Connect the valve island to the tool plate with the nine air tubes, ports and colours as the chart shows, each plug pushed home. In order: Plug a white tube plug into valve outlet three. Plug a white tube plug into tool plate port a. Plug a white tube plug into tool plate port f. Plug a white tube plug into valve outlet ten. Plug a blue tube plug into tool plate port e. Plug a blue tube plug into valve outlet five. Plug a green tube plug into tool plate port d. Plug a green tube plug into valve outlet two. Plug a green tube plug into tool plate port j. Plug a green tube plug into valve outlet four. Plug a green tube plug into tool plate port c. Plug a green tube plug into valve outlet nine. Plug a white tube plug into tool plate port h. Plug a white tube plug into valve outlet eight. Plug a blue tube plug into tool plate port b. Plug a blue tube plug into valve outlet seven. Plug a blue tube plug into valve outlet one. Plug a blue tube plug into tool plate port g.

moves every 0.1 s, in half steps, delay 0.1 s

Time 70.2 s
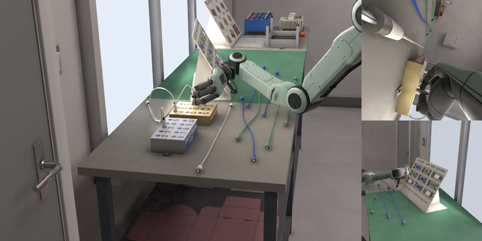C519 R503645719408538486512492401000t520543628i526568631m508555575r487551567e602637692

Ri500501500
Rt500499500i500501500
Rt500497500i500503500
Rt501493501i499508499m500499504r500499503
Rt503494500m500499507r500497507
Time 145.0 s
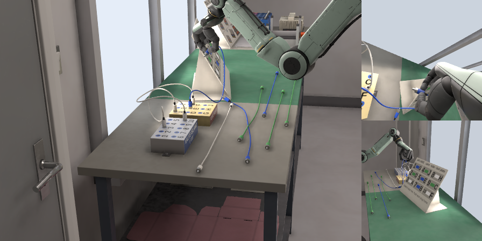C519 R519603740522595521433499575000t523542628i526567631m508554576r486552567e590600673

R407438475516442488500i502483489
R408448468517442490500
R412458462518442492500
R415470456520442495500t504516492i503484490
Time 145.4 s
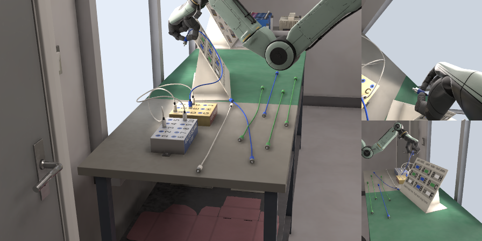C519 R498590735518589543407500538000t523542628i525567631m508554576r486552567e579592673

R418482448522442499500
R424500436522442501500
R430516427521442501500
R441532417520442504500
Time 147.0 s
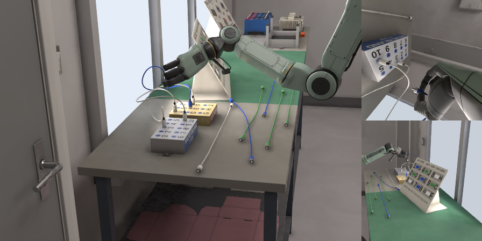C519 R481614676413543525473502404000t524542628i527567631m508554576r486552567e609613657

R506584495t503514494i501485490
R502568499500498500500t503512495i500487492
R502552499t500512495i501488494
R503532501t500513494i503487493
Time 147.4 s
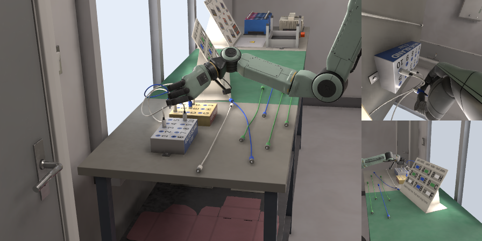C519 R482630674411541520478501402000t524542628i524567631m508554576r486552567e613614656

Rt500509496i502491495m500500499r500501499
Ri500491495
hold
Rm500500501r500499501
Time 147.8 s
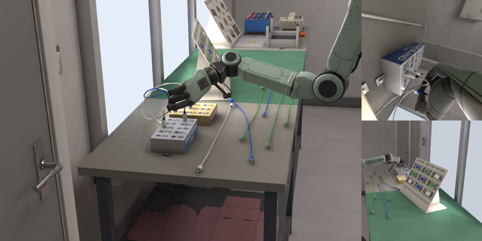C519 R482633675411541520478501402000t522542628i525567631m508554575r486553566e614615655

hold
hold
R500506500497500504500
R501516497492500511500
R502520499492500511500
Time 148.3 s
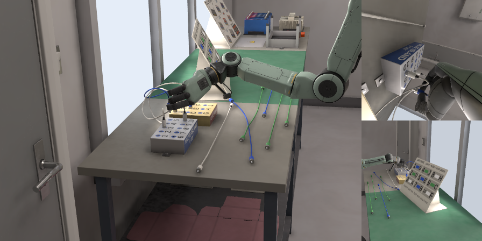C519 R482633674411541520478500402000t522542628i525567631m508554576r486552568e614615655

R503518501494500507500i502490495
R503516501i502491495
R502514499498500501500
R500512500
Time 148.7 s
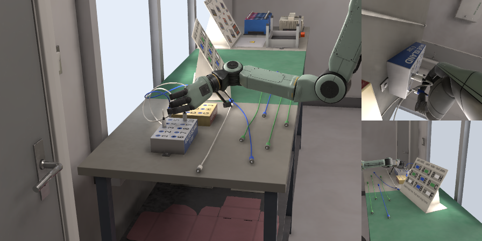C519 R483637674409537518478494403000t522542628i525567631m508554576r486552568e616615655

R500514500
R500510500
Ri501490495
Rt502511495i502488493
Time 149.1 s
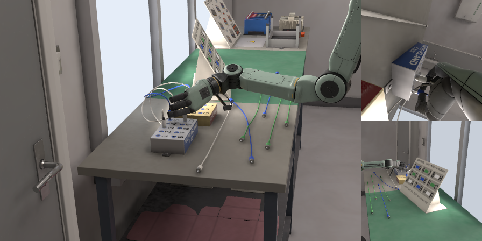C519 R482639674409536518478493403000t522542628i525567631m508554576r486552568e616615655

Rt502513494i502487492
Rt503515493i503485491
R500508500t503517492i504483490
R500514500t503518491i504482489
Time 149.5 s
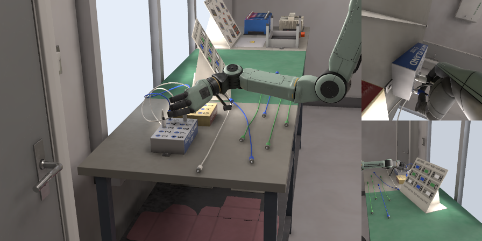C519 R482640674409537518478493403000t521542628i524567631m508554576r486552568e616615655

R501520502
R499524503
R499528503
R501532502
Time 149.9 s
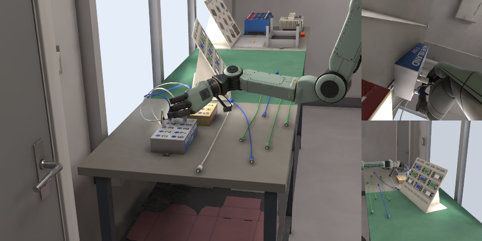C519 R482641674408536518478493403000t520543628i524568631m508554576r486552568e615615655

R499526503
R501526502
hold
hold
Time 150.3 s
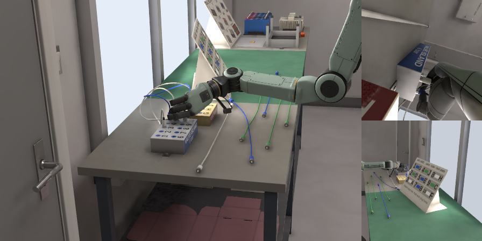C519 R482642674408536518478493403000t519543628i524568632m508554576r486552568e615615655

R500510500
R499498498
R499496498t505512494i503488492m500499503r500499502
Rt503502498i501499497m500500507r500499506
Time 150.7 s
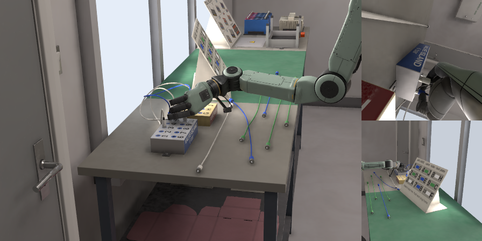C519 R482642674409537518478493403000t520542628i524567632m508554576r486551568e615615655

Rt502495501i499507499m500499512r500496509
Rt501494501i497509500m500499510r500497508
Rt501494501i498508500r500499506
Rt500498500i498505500
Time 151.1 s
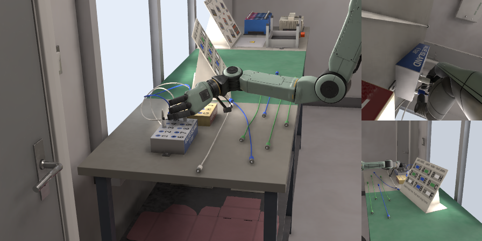C519 R483642674409537518478493403007t522538629i524575631m508552588r487548577e616615655

Ri500501500
Ri500499500m499500501r500500501
hold
R501500502
Ri500499500
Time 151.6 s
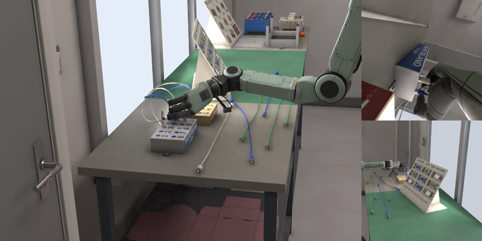C519 R482642674409537518478493403008t522537629i523577631m507552590r487548580e616615655

R503496501
R512486497
R524476495
R539462493500502500500m501501500
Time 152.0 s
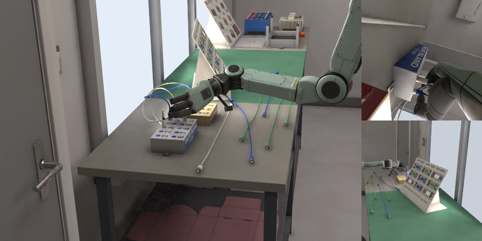C519 R484640674409537518478493403008t522537629i523576631m507552590r487548580e617615655

R548452489498504496500
R549450491495510485500
R545454492493516475500
R541458494491520471500t500497500i500502499
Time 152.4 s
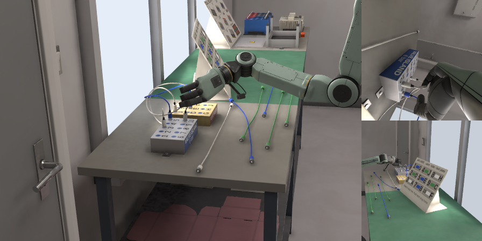C519 R495630673413544522472493404009t522537629i523577631m508553590r487548580e625617651

R540462495489524468500t500496500i500503499
R539466497486526465500i500503499
R540464497481528465500
R542462496478530462500
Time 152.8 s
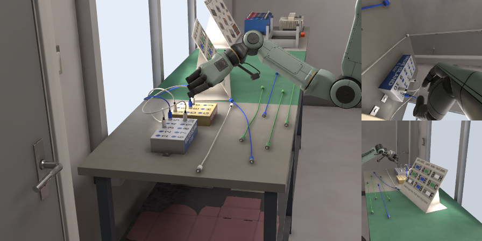C519 R505622672433567532453494412014t522533629i523580630m508553590r487548580e626618649

R544460495475532461500
R547460496471532461500i500499501
R547464496469534462500
R545470497468536464500
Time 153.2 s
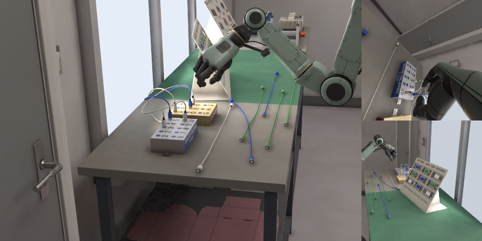C519 R517615671463588529431495428014t522533629i523580631m508553590r487548580e619616652

R541486494465536468500
R536510492465536472500
R533534496464536475500
R535552499463536478500
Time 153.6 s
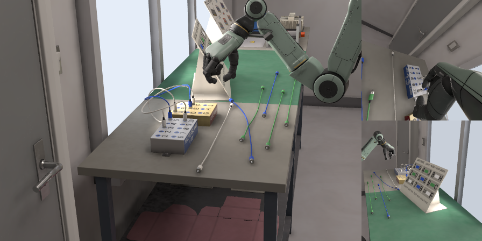C519 R527614669490599511413497451014t522533629i523579631m508553590r487548580e614615655

R538564500460538481500
R540566501457538485500
R542568500457538489500
R540568501457536493500
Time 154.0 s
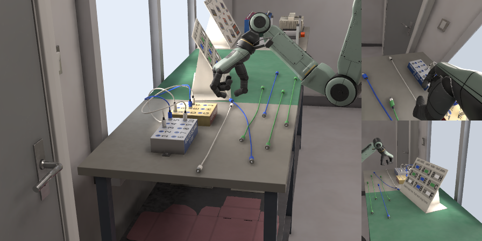C519 R536628668504598479402499479014t522533629i523579631m508553590r487548580e624617652

R537566498461532496500
R529562495471526498500
R520554491482518500500
R509542487491510500500
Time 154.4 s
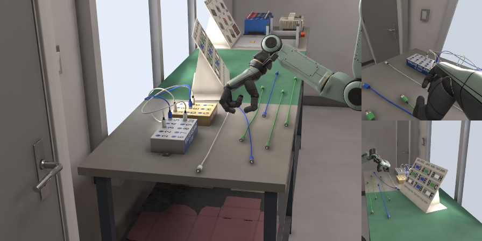C519 R543642666499589454400500502014t522533629i523579631m508553590r487548580e637619645

R503528488
hold
R500502500
R500500500500500500500
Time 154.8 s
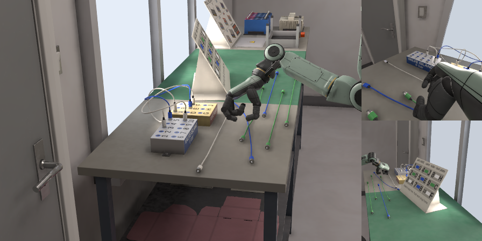C519 R544647664497587452400500505014t522533629i523579631m508553590r487548580e641619642

hold
R499508489500502500500
R500522471500506500500
R500532462500508500500
R500534462500506500500
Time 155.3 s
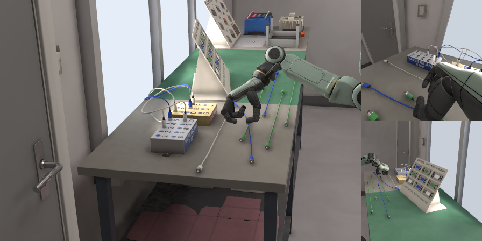C519 R544650661497587451400500507014t522533629i523579631m508553590r487548580e643619640

R499534470500504500500t500502500i500499500
R498530481501504502500t500503499i500497499m499500499r500500499
R498524490t500501500i500498500m499500500r500501500
R501520493t500501499i500498499r500501500
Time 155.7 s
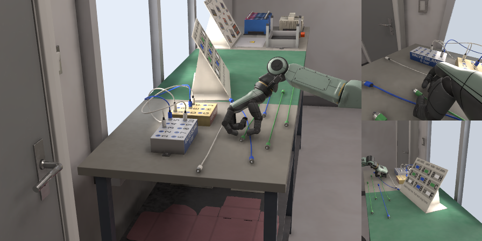C519 R543657655495587452401500511012t522534629i523578631m508553590r487548580e649619637

R501512497t501504499i501495498m500500497r500500498
Rt500500501i500499500m501500500r500499500
R500504500t500502500i500498499m500500499r500500499
Rt499499501i500500501m500500502r500500501
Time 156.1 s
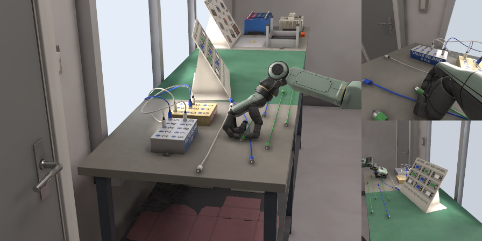C519 R544659654494587452401500511008t523537628i524574629m508553588r487548578e650619636

Rt499503501i500496501r500500501
R499502498t499503501
Rt499504501i500495500
Ri501495500
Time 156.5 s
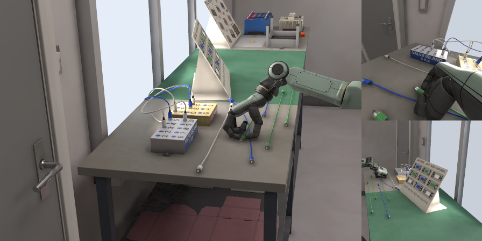C519 R544659654494588452401500511005t523538628i524572631m508553589r487548580e650619636

Ri501495500
Rt500502499i501497498
Rt501510495i502490494m500500497r500500497
Rt502517492i503485491m500500496r500500496
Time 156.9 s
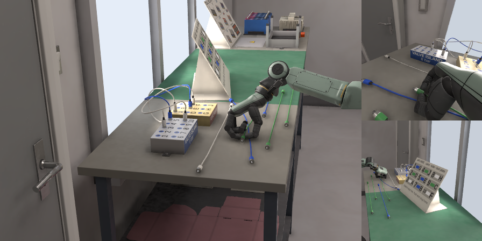C519 R544659654494588452401500511002t523539629i525569631m508553589r487548580e650619636

Rt502517492i503484491
Rm500500496r500500496
R500494500t502517493i503484491m500500496
R500486500t502517492m500500496r500500497
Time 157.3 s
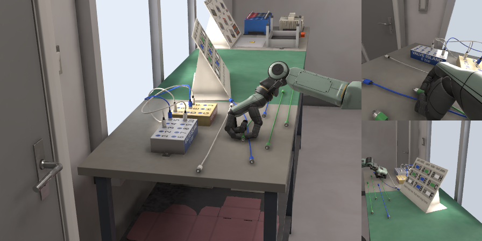C519 R544659654494588452401500511000t523541627i525567630m508553585r487548575e650619636

R498474501m500500496r500501497
R498466501
R500476500i502483489m500500496r500501497
hold
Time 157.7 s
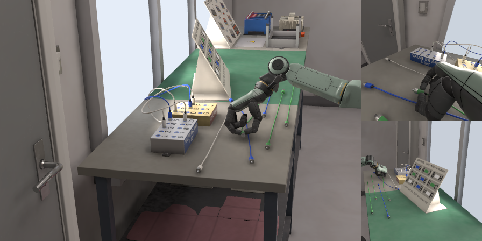C519 R543654654494588452401499511000t522542628i526567631m508553580r487549571e649619636

Rm500501497r500501497
R500500500
R499498503
R493496510506494499500r500502499
